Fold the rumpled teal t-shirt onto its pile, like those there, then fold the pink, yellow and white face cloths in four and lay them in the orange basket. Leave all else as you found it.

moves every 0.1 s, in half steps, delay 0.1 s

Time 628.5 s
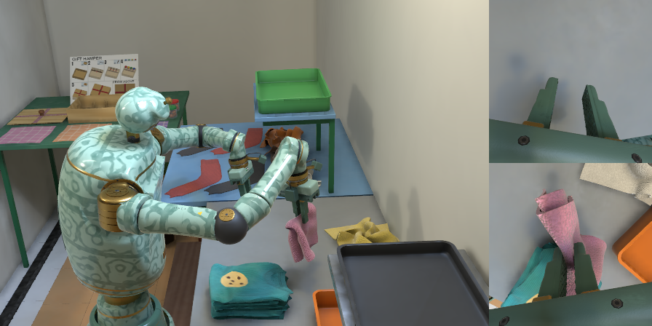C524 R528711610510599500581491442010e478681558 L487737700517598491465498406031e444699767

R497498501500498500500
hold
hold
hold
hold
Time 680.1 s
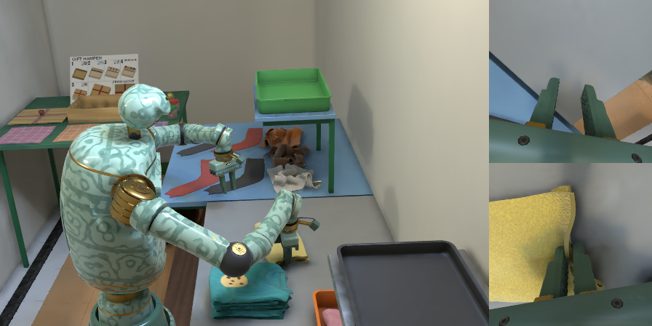C524 R517759633499599511516511402008e480711565 L470738722507600500418506444028e424700778

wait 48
R498492504
R497476510497500501500
R497466514
R495462518497500501500
R496460520
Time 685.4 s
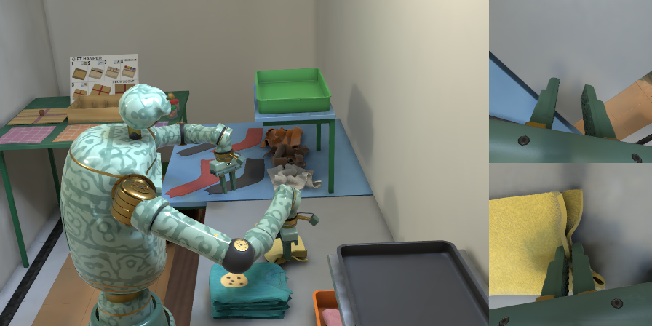C524 R517755634499599510516510402006e482708566 L470738723507600500418506444028e424700778

R496460523497500501500
R495460527496500500500
R492456535
R493454542496500498500
R492456548496500500500
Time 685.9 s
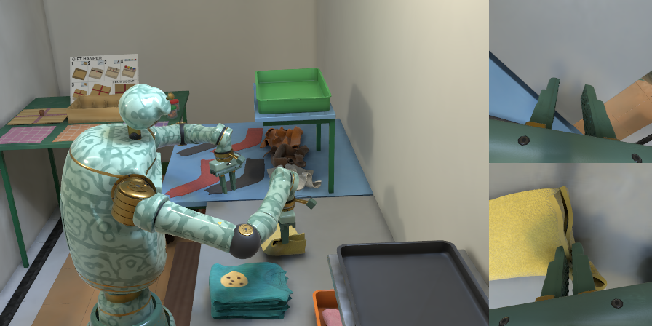C524 R516744641499600507516507401006e486700572 L470738723507600500418506444028e424700778

R492462553496500500500e514474553
R491470554496500498500
R492480557494500499500
R492488561491500500500
R491494566491500500500
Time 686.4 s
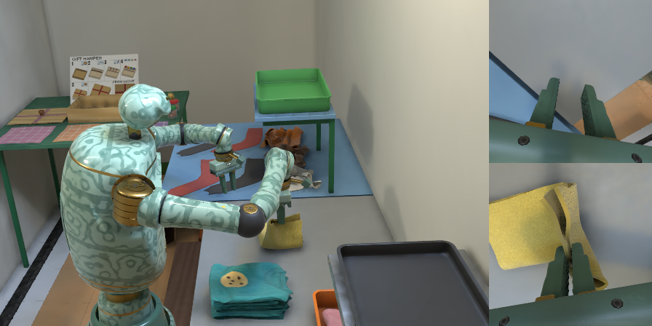C524 R514736655500600502516502401006e490692586 L470738722507600501418506444028e424700778

R492496564491500500500
R491502559494500499500
R491510554495500497500
R492522548
R493528546496500498500e482520554
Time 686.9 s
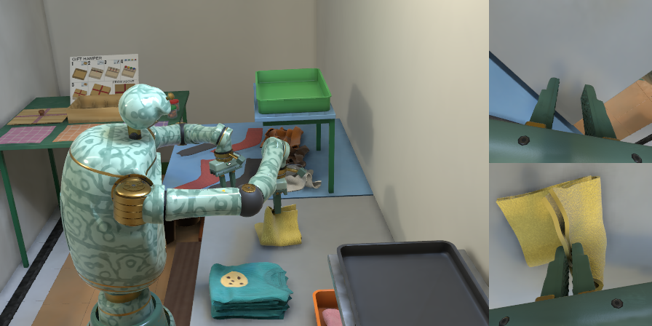C524 R512736672500600494516494401006e489688606 L470738723507600501418506444028e424700778

R493532542496502498500
R495532538496502498500
R496532532496500498500
R496528528
R496528525
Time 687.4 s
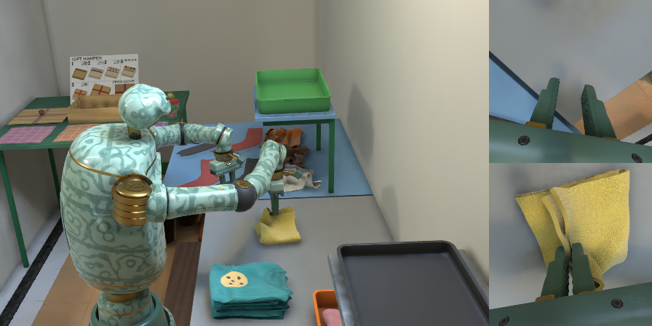C524 R510745683501600490515490402006e483693622 L470738723507600500418506444028e424700778

R496528523
R497528519498500499500
R497524514
R498516508
hold
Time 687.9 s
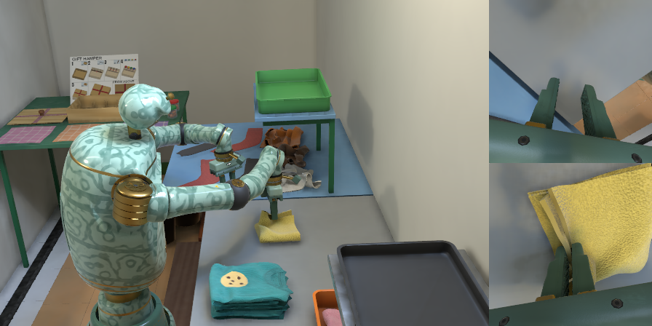C524 R510751688501599489515489402006e479695628 L470738723507600500418506444028e424700778

hold
hold
R499504502501500498500
R500508504
R500508504503500499500
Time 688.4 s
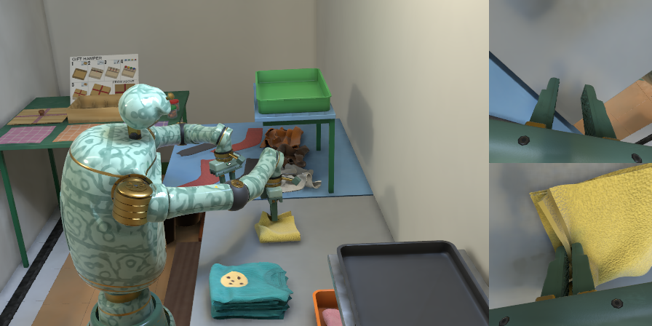C524 R510753689502599490515490402006e479696628 L470738723507600500418506444028e424700778

R498506504503500499503
R499504502502500501500
R499500502502500501508
R498498504
R499498502503500499508
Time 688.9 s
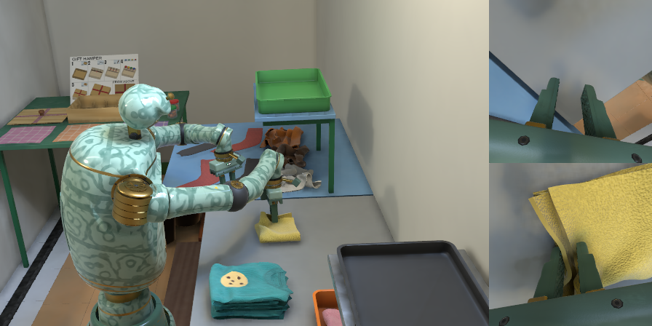C524 R510754690502600491515491402016e478696629 L470738723507600500418506444028e424700778

R499498502
R499498502
hold
hold
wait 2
R498496508504500500503
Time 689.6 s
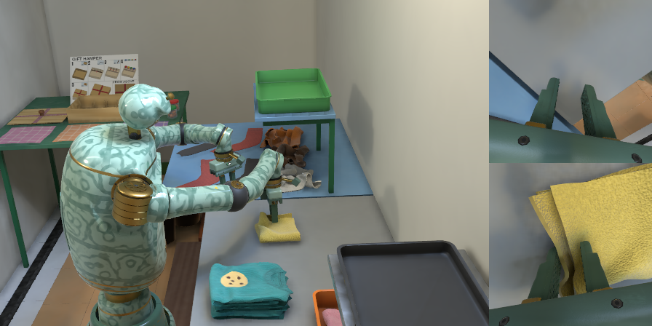C524 R510754690502600493515492401024e478696628 L470738723507600500418506444028e424700778

R498492517509500500507
R497488519510500499500
R496482516510500499500
R498468512509500500500
R497456510508500502500
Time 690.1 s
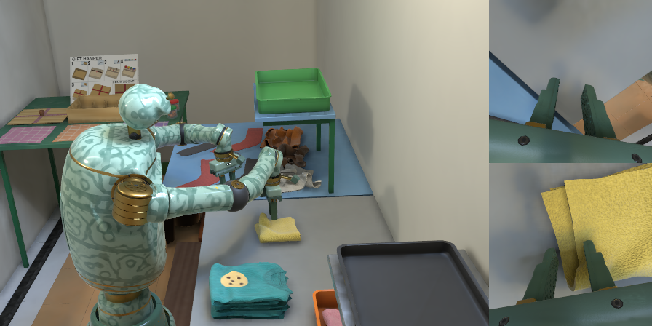C524 R509752694502600499515499401031e479696628 L470738723507600500418506444028e424700778

R499450506507500499500
R499454502507500499505
R500466488506502501500
R503480470508502502503
R505488448508502502500
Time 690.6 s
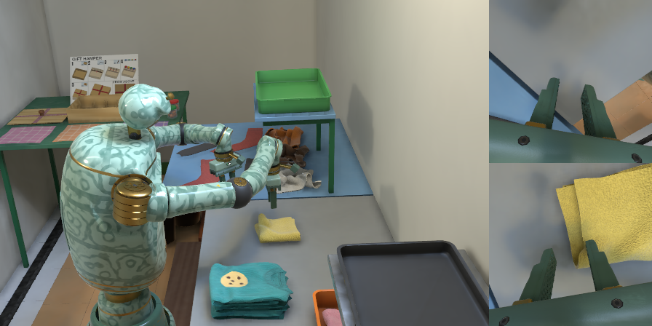C524 R509741695502600506514505401036e482692624 L470738723507600500418506444028e424700778

R510490432508502502503
R509492430508504502500
R507496433507504504500
R507506442505502503500
R506516451505502503500
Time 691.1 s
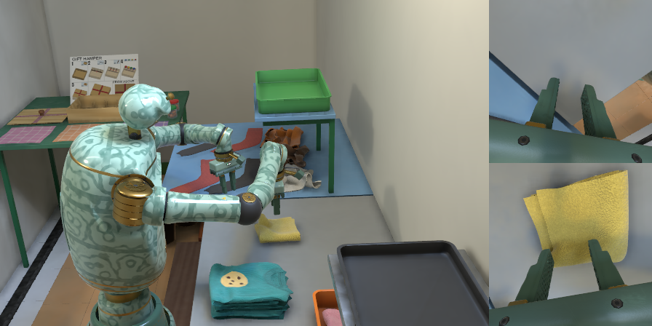C524 R511738679501599514511514402042e488695603 L470738723507600500418506444028e424700778

R506528460505502503500
R506540464505504503504
R504550468505504503500
R504552472506502501500
R502534483
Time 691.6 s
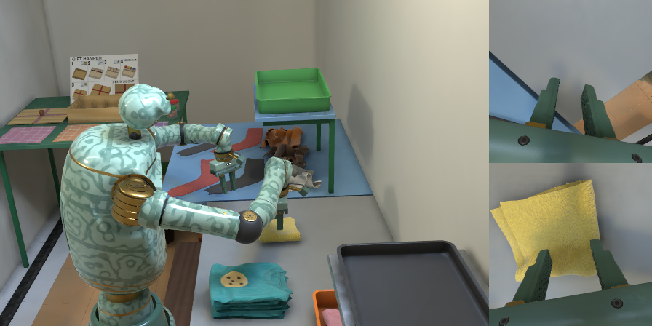C524 R513747668499598519508519402046e487703590 L470738723507600500418506444028e424700778

R499512493
hold
hold
hold
hold
R499514497
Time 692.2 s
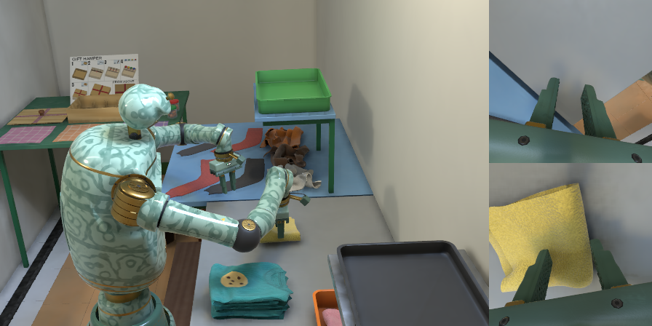C524 R513752666499598521508521403046e486706588 L470738723507600500418506444028e424700778

R500528496
R500532496
R499524497
R498518499
R500514500
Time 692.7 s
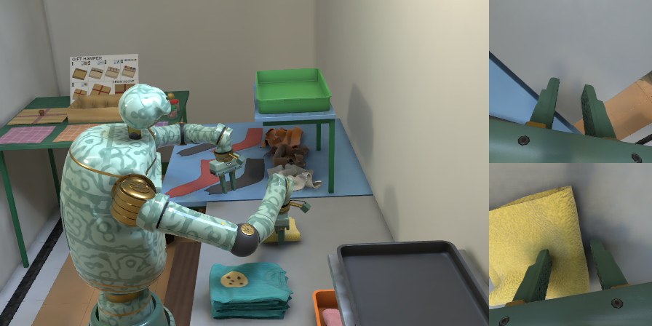C524 R513758665499598521508521403046e485710587 L470738723507600500418506444028e424700778

hold
hold
hold
R498504504500502500492
R498504508499502502485
R499504511
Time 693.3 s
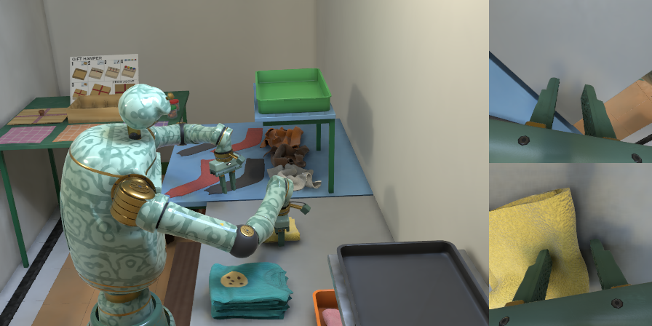C524 R513759666499598522508522403032e484710588 L470738722507600500418506444028e424700778

R500504509498500499490
R498504508498500499490
R499506506498500499490
R499508506500500500490
R499510506500500500492
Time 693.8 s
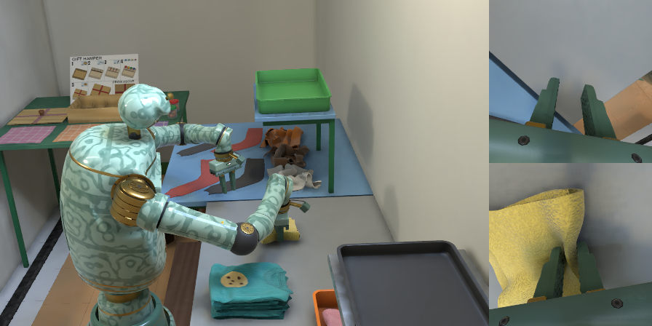C524 R513758667499598521508521403016e485710590 L470738722507600500418506444028e424700778

R499510506
R497512505497500501494 L500500500
R497512505497500501494
R496514503499500502495
R497514501500500500495
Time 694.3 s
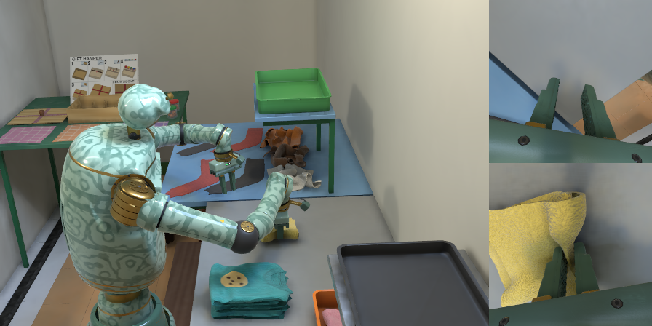C524 R513758669499598521508521402011e485709591 L470738722507600500418506444028e424700778

R497514501500500500495
hold
hold
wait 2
R496502503497500501500
R495488504496500500500
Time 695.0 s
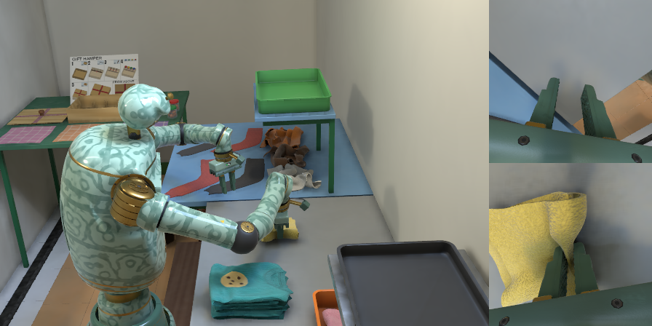C524 R513757669499598521508521403010e485709591 L470738722507600500418506444028e424700778

R496476507496500500500
R498464508496500500500
R498456508
R497456510496500498500e506476515
R499452511496500498500
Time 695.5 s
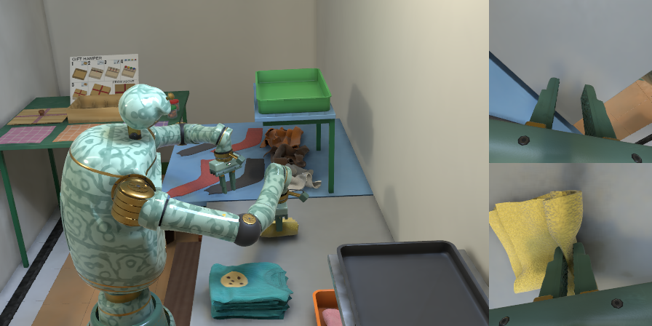C524 R513750671500598518508518402009e487704593 L470738723507600500418506444028e424700778

R501448514495500497500
R500446516495500497500
R499444518492502498500
R500444513492502498500
R501442507493500496500
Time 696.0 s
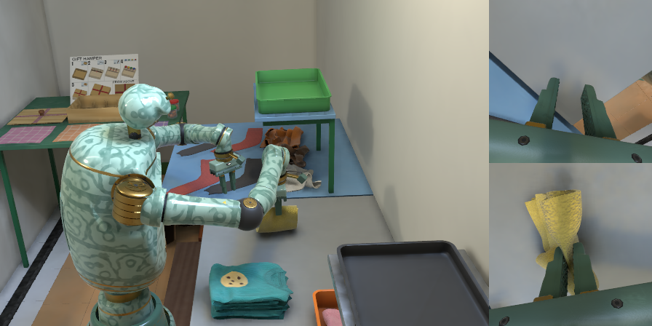C524 R513735675502599512508512401009e489692601 L470738722507600500418506444028e424700778

R504444497495500497500
R507444488494502499500
R512446474494504499500
R517446464494504499500
R521446457494504499500
